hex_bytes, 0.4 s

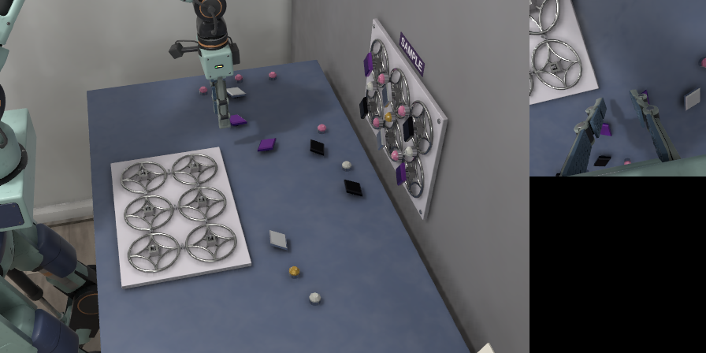R -110 931 1248, 4 100 0, -24 1 97, 48. Base. Camera 1010, -1 67 74, 100 1 0

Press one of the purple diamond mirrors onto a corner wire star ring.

65DA069367E78747E0A71800800800
